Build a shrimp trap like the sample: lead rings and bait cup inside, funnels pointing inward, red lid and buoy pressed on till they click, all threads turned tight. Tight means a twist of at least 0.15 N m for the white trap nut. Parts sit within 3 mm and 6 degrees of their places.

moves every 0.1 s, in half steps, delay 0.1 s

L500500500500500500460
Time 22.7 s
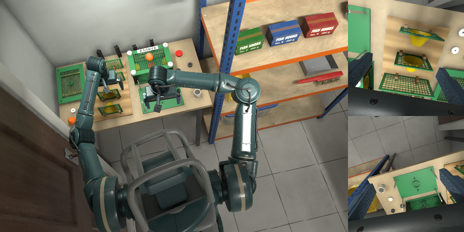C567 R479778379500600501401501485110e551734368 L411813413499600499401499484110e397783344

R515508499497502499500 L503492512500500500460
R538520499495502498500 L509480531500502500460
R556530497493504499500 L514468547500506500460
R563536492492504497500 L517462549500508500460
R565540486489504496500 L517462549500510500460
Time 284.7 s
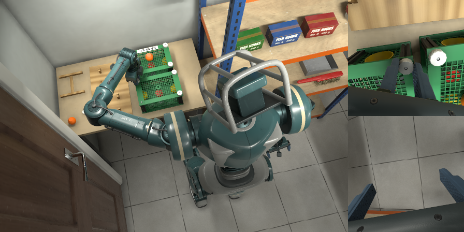C567 R638948374532592477408525471110e634825396 L439830434500600499517501599025e416763364

hold
L500498500500500500492
L499498498500506500500e498494501
L499498498500538500500e500492500
L499498498500572500504
L500498500500572500500
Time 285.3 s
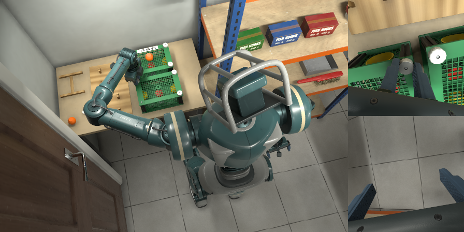C567 R638948374532592477408525471110e634825396 L439830434500600499535501594024e416762364

L500500500500556500500
L500500500500540500500
L500500500500530500490
L499500498500524500500
L499500498500518500500
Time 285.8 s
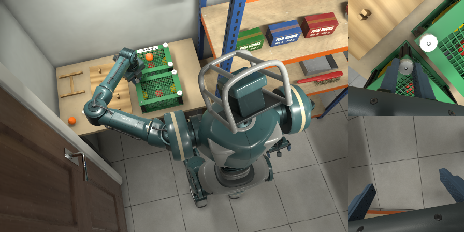C567 R638948374532592477408525471110e634825396 L439830434500600499570500571024e416763364

L499500498500514500500
L500500500500510500500
L500500500500506500500
hold
hold
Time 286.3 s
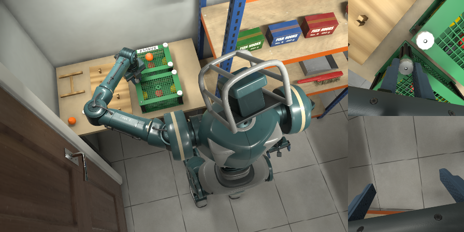C567 R638948374532592477408525471110e634825396 L439830434500600499575500566024e416763364

L499500498500502500512
hold
hold
hold
L500488500
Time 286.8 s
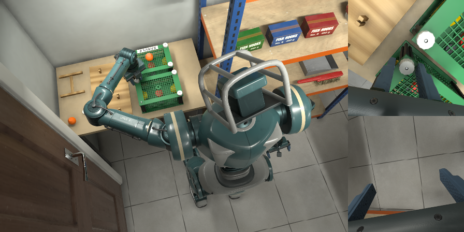C567 R638948374532592477408525471110e634825396 L439830433500600499576500565036e416763364

L500466500
L494452496500488500505e498478492
L483454493500466500500
L470472488500446500500
L461496484500430500500
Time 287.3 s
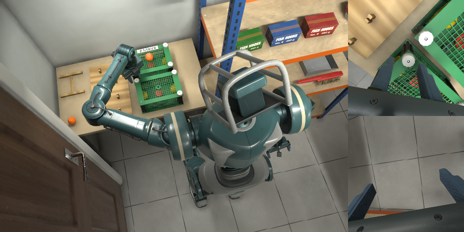C567 R638948374532592477408525471110e633825396 L436820433500600500564500577041e415759360

L457510481500424500500
L455516482500422500500
L455516482500420500500
L457516481500420500500
L455516482500420500500e498498479
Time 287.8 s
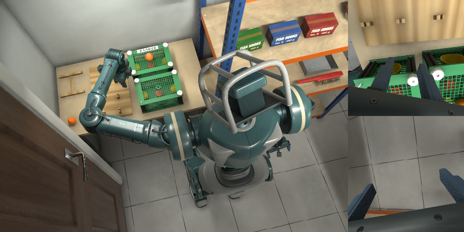C567 R638948374532592477408525471110e633825396 L425823427500600500497500600041e413761353

L456516484500422500500
L455514482500420500500
L457516481500420500500
L457516481500420500500
L455516482500420500500
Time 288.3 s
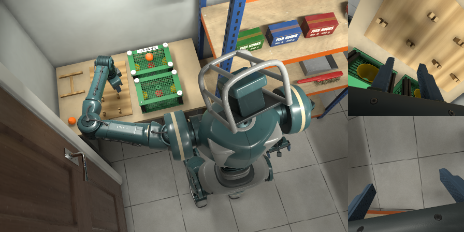C567 R638948374532592477408525471110e633825396 L413827422500600500430500572041e412762348

L455514482500422500500
L457514481499422498500
L458514483500420500500
L456516484500420500500e497498490
L455516482500420500500e498498492
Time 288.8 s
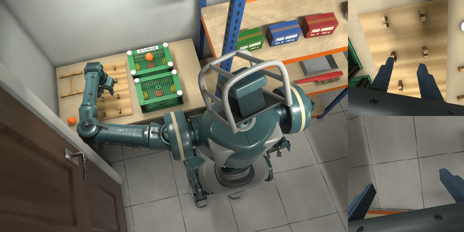C567 R638948374532592477408525471110e633825396 L401831417500600500400500505041e411763344

L455514482500422500500e499500494
L457514481500422500500
L457516481500420500500
L456516484500420500500
L455516482500420500500
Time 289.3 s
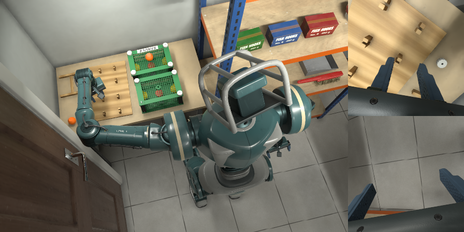C567 R638948374532592477408525471110e634825396 L389836412500600500423500436041e411764343

L457514481500422500500
L457514481500422500500
L456514484500420500500
L456516484500420500500
L456516484500422500500e501500511
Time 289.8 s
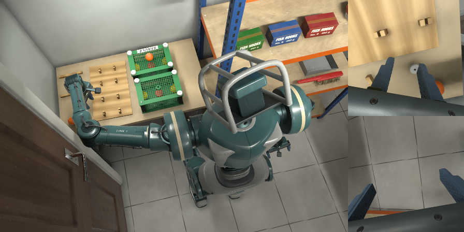C567 R638948374532592477408525471110e634825396 L377840407500600499487499401041e412766344

L457516481500422500500e502500513
L464520486500436500500e503506512
L480534492500464500500e503510514
L492532497500486500500
L497514499
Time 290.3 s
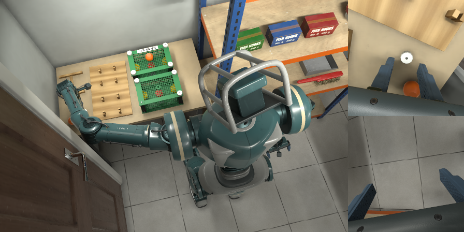C567 R638948374532592477408525471110e634825396 L369846404500600499539500408041e412767348

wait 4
L501500502
hold
hold
hold
L499518498500498500500
